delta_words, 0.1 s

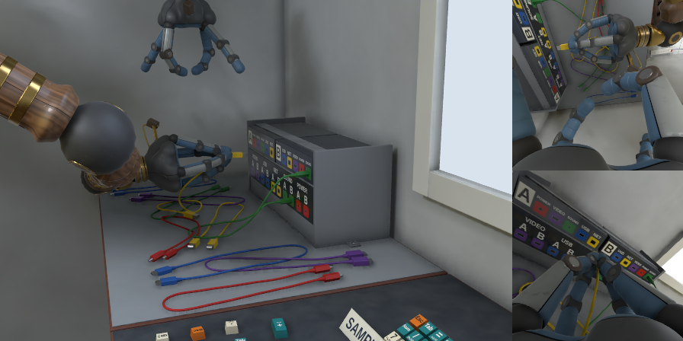R -85 254 1240, 96 -10 28, 29 17 -94, 0, tips 0 -8 180, 6 3 182, 0 11 180, -13 -1 180. L -156 71 1271, 0 100 0, -58 0 -81, 23, tips 0 21 163, 146 0 157, 0 -21 162, -146 0 158. Base. Camera 1209, -1 23 97, 100 3 0

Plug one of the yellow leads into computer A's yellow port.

R right 23 down 3 away 7 tipaway 0t500514492i479497488m500483490r518501490 L away 1 ccw 3t500500500i500500500m500500500r500500500 B500500500
